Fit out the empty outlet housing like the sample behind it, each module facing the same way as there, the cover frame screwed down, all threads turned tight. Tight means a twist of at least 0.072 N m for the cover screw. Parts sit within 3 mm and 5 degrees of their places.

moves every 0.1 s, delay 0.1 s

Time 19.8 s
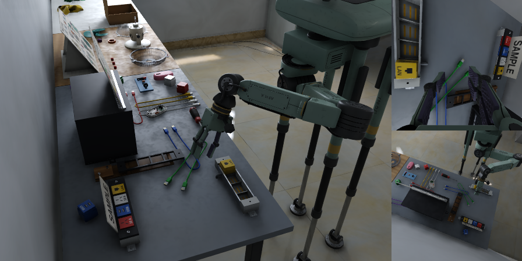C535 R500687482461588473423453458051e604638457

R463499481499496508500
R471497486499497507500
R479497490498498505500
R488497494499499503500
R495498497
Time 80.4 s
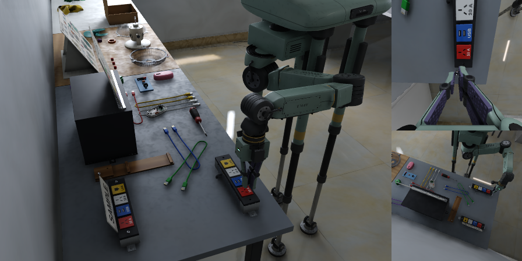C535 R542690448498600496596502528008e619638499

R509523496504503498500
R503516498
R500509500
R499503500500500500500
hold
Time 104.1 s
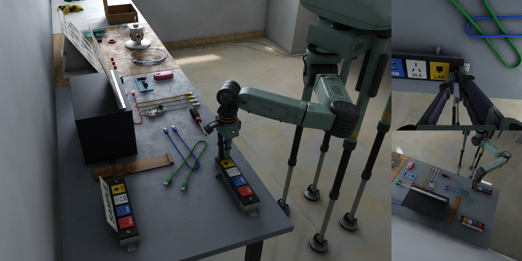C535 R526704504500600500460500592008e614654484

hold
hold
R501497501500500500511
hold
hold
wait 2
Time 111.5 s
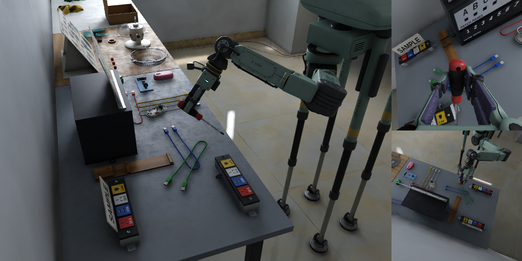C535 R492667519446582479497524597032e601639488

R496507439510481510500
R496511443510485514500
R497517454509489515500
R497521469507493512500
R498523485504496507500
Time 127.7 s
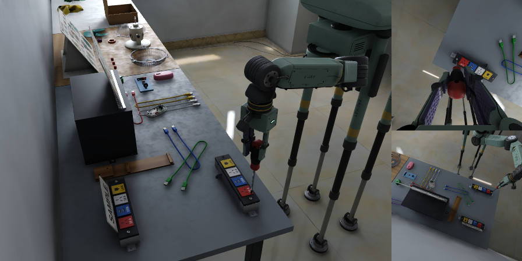C535 R542658449502600503420500560031e615618494

R504500499500442500500e507498501
R504500500500444500500e508500500
R503500502500443500500e509503498
R503499503500443500500e510504497
R503499502500443500500e510503498
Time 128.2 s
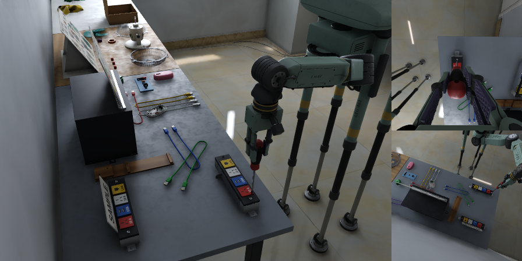C535 R544658449498600503414500448031e620617494

R503500503501443500500e509501499
R502500504501446500500e507502499
R499500504500465500500e503501500
R496499503500488500500
hold
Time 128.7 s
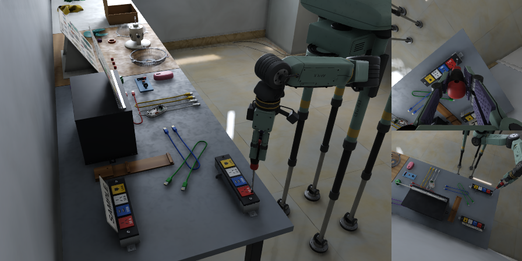C535 R544658451496600501471500404031e623618493

hold
hold
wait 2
R502506499
R504511498500500501500
R503512498
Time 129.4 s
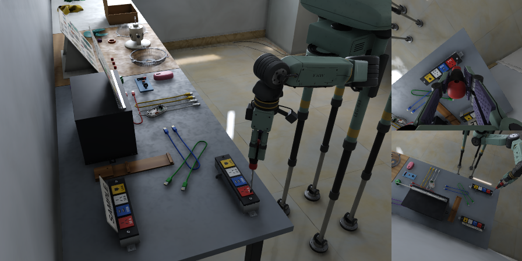C535 R544659451496600501471500404031e624619493

R502510499500500501500
R500508500
R500507499
R500505500
R500504500500504500500
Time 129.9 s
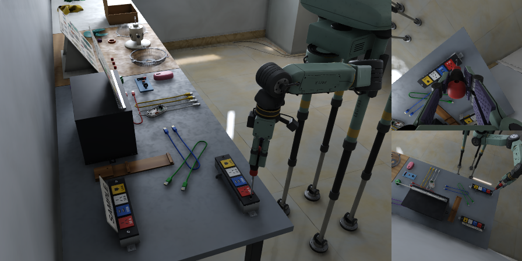C535 R545664450495600501471500404031e626621492

R500504498500523500500
R499504496501545500500
R497504496501555500500
R496504497500558500500
R496504498500558500500
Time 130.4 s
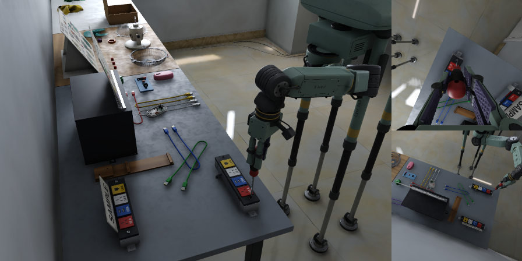C535 R545664449496600504425500434031e623624491

R496504499500558500500
R496504500500558500500
R496504500500558500500
R496504501501559499500
R496504502501558499500
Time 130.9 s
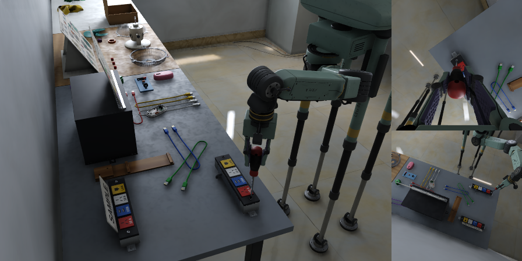C535 R542664449501600504406500534031e617628489

R497504503500558500500
R498504503500559500500
R499504503501558499500
R499504504500559499500
R500504504500558499500
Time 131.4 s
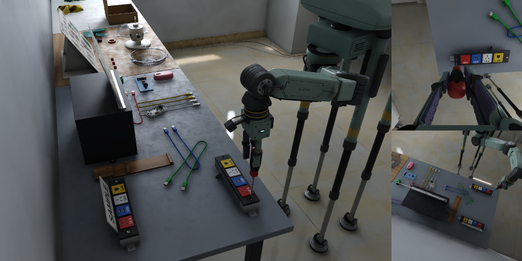C535 R541664451505600500495500600031e615630489

R501504504501558499500e508495501
R502504503501557499500
R503504503500559499500
R504504502500558499500
R504504501501557499500
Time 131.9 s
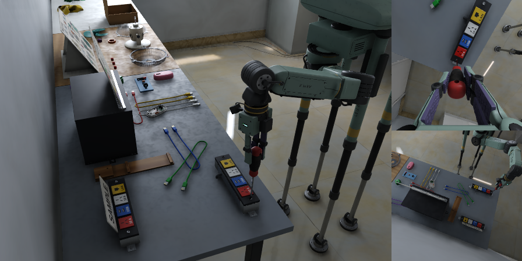C535 R542664453503600495585501552031e621630488

R505504500501559499500
R504504500500554499500e511497501
R503504500500534499500
hold
hold
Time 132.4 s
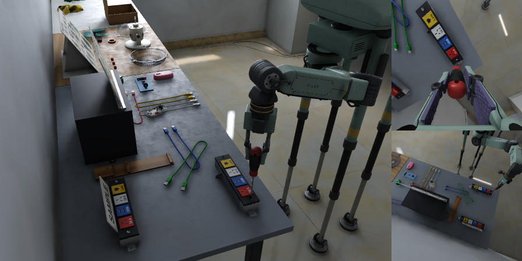C535 R543664453498600494596500473031e625630488

hold
R500497499
R499492499501497500500
R497492500500478500500
R496496500500458500500
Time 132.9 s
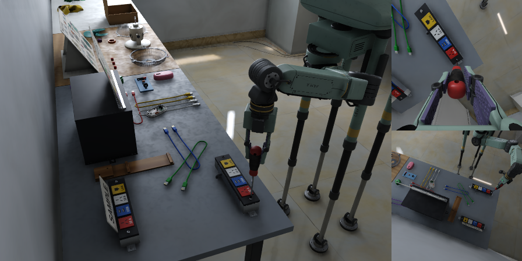C535 R543663453499600495596500473031e624629489

R496499499500449500500
R496500499500447500500
R497500498500446500500
R497499497500446500500
R498500496500446500500
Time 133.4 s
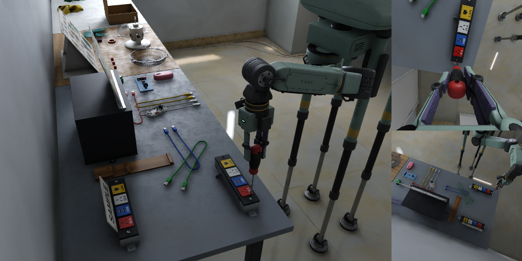C535 R541662452504600497575500566031e618624491

R498500496499446500500
R499500496499447500500
R500499496500446500500
R501500496500446500500
R502500496500447500500
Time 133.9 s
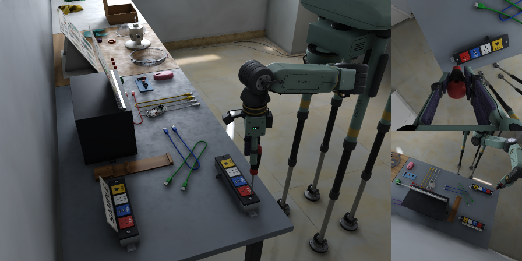C535 R540662450505600501493500600031e614622492

R503500497500446500500
R504499497500447500500
R504499498500447500500
R504500499500446500500
R504500500500446500500
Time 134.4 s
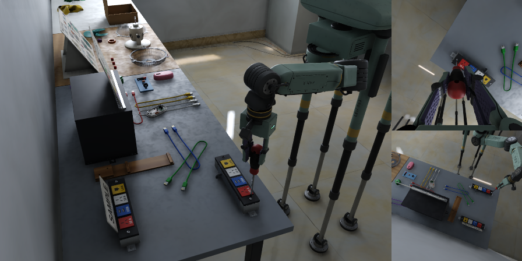C535 R542662449502600505413499549031e615620493

R505500500500445500500e510497500
R504500501500447500500e510500499
R504500501500447500500e511503498
R503499503501446500500e511505497
R503499504501446500500e511503498
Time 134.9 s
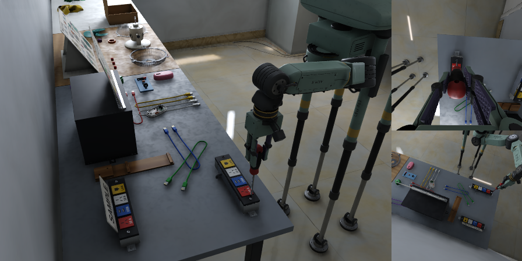C535 R544662449497600504417499444031e623620493

R502500504500447499500e510503499
R501501504500449499500e508501500
R500501503501469500500e505500501
R500502501
R500503500500498500500
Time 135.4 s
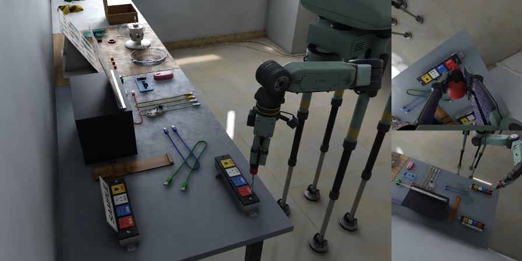C535 R545662451495600501481500402031e626620492

R500504499
R501505500
R500506500500504500500
R500504498500524500500
R499503496500545500500
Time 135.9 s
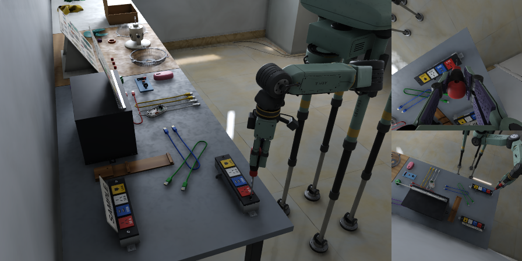C535 R545664451495600501475499403031e626622492

R498503496500555500500
R497503496500559500500
R496503497500559500500
R496503498500557500500
R496503499500557500500
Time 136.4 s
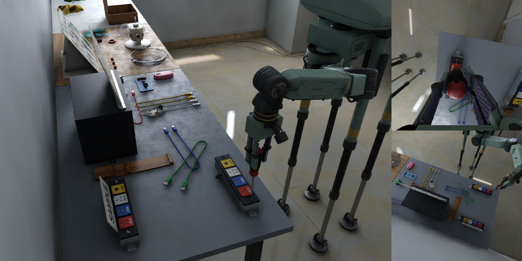C535 R544664449498600505408500461031e621626490

R496503499500558500500
R495503500500558500500
R495503501500559500500
R496503502500559500500
R497503503500558500500
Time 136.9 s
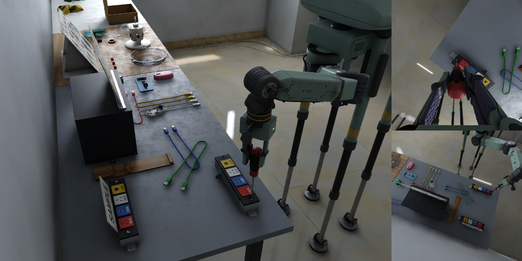C535 R541664449504600504428500570031e614629489

R497503503500558500500
R498503504500558500500
R499503504500558500500
R500503504500558500500
R501503504500559500500
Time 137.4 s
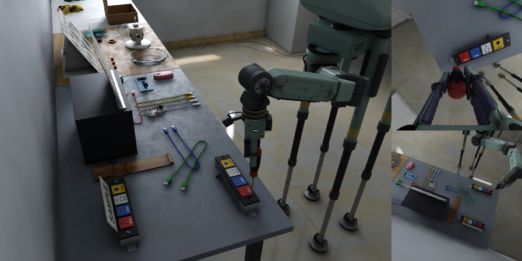C535 R541664451505600499527500596031e616631488

R502503503500558500500e512494501
R503503502501558500500
R503503502500557500500
R503503502500558500500
R503503501500554500500
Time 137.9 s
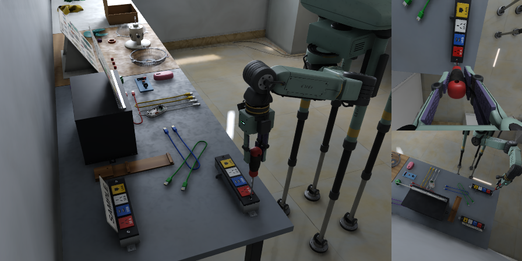C535 R542664453501600495598500522031e622631488

R502503500500534500500
hold
hold
hold
R500497500
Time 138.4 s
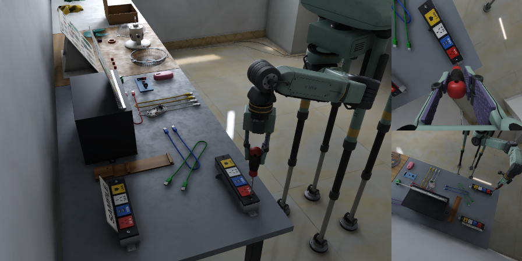C535 R543664453499600494598500482031e623632488

R499492500501497500500
R498492500500477500500
R496496499500455500500
R496499498500445500500
R496500497500443500500
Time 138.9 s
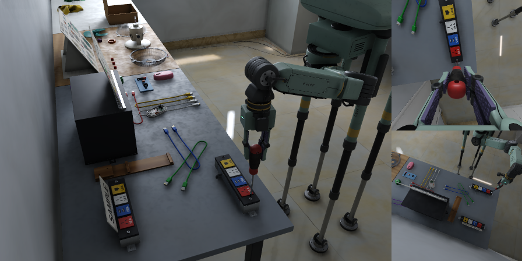C535 R542662453502600495596500527031e621629489

R497500497499444500500
R498499497499444500500
R498500496500442500500
R499500496500443500500
R501500495500442500500
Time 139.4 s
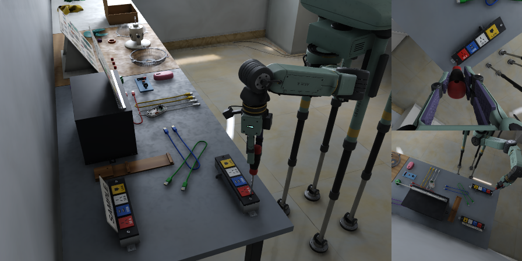C535 R540662451505600499524499597031e615626490

R501499496499443500500
R502499496499443500500
R503500497500444500500
R504500497500442500500
R504500498500441500500
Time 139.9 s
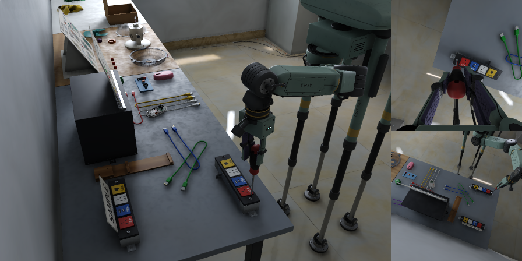C535 R542662449503600504420500560031e615623491

R504499499500442500500
R505499500500444500500
R505500501500443500500
R504500502500442500500
R504500503500442500500e513496501
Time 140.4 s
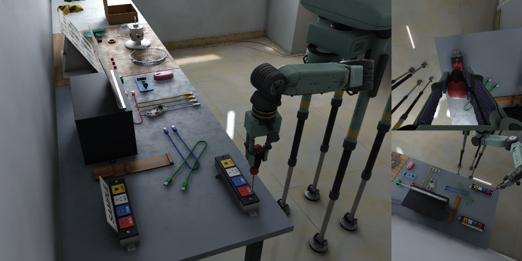C535 R544662449498600505409500458031e621619493

R503500503500442500500e513503498
R502500504500443500500e511503499
R501500504501446500500
R501500503501466500500
R501501501500487500500
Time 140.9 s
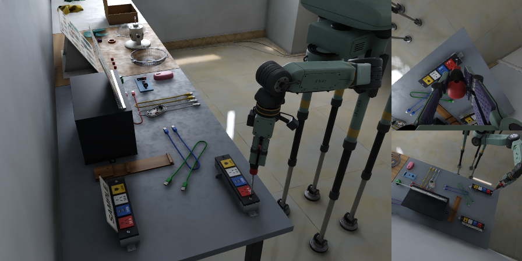C535 R545662451495600501480500402031e626618493

R500504500
R500505500
R500505500
R500505499500504500500
R500503498500524500500
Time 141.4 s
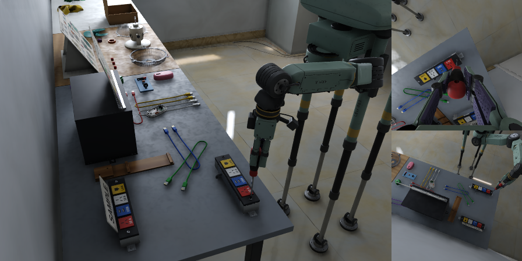C535 R545664451495600501479500402031e626619493

R499503496500545500500
R498503496500556500500
R497503496500558500500
R496503497500559500500
R496503497500559500500
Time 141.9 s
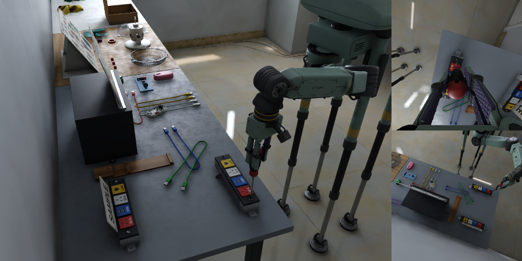C535 R544664449497600505413500451031e622624491

R496503499500558500500e489504499
R496503499500558500500
R496503501500558500500
R496503501500558500500
R496503502500558500500
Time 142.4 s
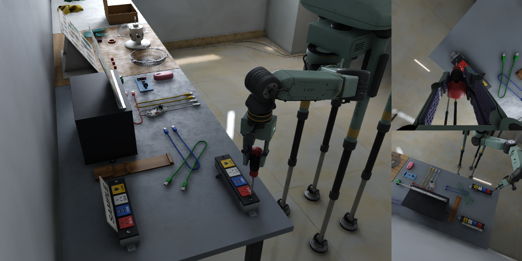C535 R542664449503600504421500562031e615627490

R497503503500558500500
R497503504500559500500
R498503504500559500500
R499503504500558500500
R500503504500559500500
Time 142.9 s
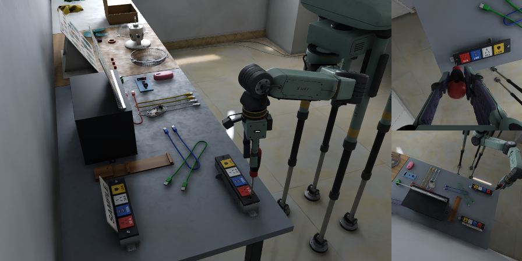C535 R540664451505600500505500600031e615629489

R501503503500559500500
R502503503501558500500
R503503503500558500500
R503503503500558500500e514498500
R504503501501558500500
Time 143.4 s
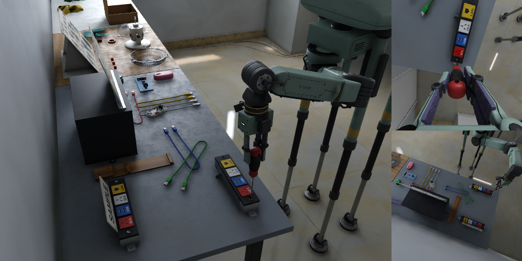C535 R542664453502600495590500543031e619631488

R504503500501555500500
R502503500500534500500
R500503500500512500500
hold
hold
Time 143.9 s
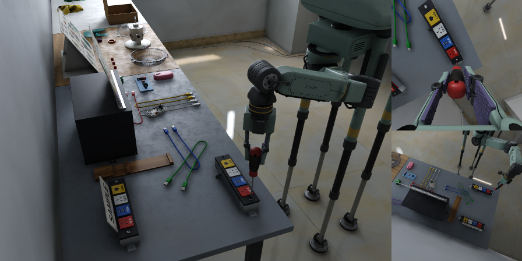C535 R543664453499600495598500482031e623631488

R500497500
R499492500500497500500
R498492500500477500500
R497496500500455500500
R496499498500444500500
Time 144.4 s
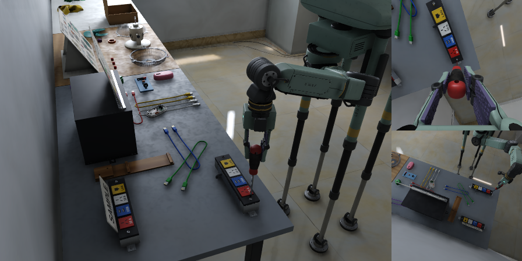C535 R542662453501600495599500516031e621629489

R496500497500443500500
R497500497500444500500
R497499497499443500500
R498499496499442500500
R499500496500442500500
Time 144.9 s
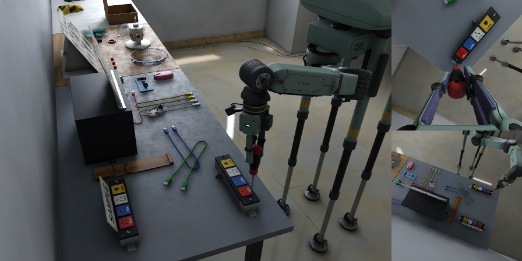C535 R540662451505600498534500594031e615625490

R501500495500443501500
R501500495500443500500
R502500496500443500500
R503500497500442500500
R504499498500442500500
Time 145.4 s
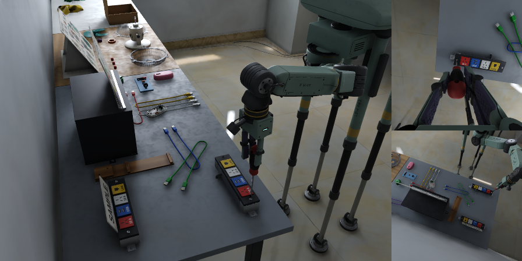C535 R541662449504600504434500575031e615623491

R504499498500443500500
R504500499500444500500
R505500500500442500500e510489504
R505499501500442500500e511489505
R505499502500442500500e512497501
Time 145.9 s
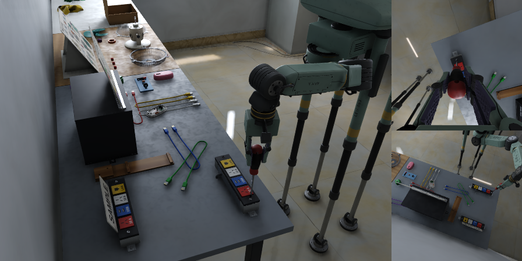C535 R543662449499600505401499488031e618620492

R503500503500444500500e512502498
R503500503501443500500e511502498
R502500504501442500500e510504498
R502500504500446500500e509502499
R501501503500466500500
